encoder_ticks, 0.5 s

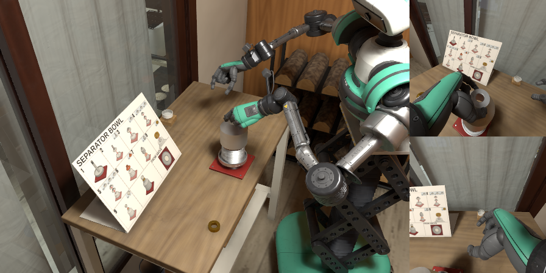R joints 49 70 -58 124 31 -56 113, 518 -202 1035, 36 52 -77, 82 -58 0, 34, tips 16 13 124, 16 80 126, 6 43 74, -10 40 66, -21 39 59. L joints 51 35 -69 124 12 -79 118, 461 -26 1026, 29 -59 -75, -90 -44 0, 29, tips 15 -17 124, 14 -77 125, 6 -45 62, -10 -42 56, -22 -41 51. Torso joints 336. Base. Camera 493 1097 1846, 5 -78 -63, -100 -6 -2
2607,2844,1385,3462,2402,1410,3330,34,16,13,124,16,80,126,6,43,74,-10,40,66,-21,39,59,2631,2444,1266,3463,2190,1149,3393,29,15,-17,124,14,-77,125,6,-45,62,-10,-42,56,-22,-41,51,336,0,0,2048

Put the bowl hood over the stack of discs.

2606,2844,1384,3462,2400,1411,3331,34,15,13,124,15,80,126,6,43,74,-10,40,66,-21,39,59,2586,2454,1215,3421,2113,1221,3432,13,17,-41,119,17,-53,120,6,-45,62,-10,-42,56,-21,-41,52,337,0,0,2048
